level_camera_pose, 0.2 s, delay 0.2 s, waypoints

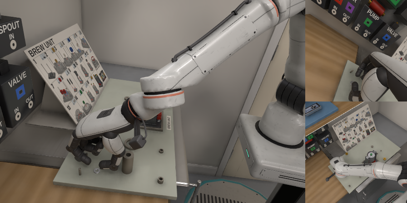R -97 454 403, -3 100 1, -98 -3 22, 9, tips 25 45 154, 25 88 157, 9 61 105, -14 57 94, -30 56 85. Base. Camera 1342, 6 51 86, 99 -12 0
R476613351497600501402497522009t500500500i500500500m500500500r500500500l500500500 B500500500

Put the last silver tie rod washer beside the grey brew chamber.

R477619351497600501402496520008r500500499l501499499
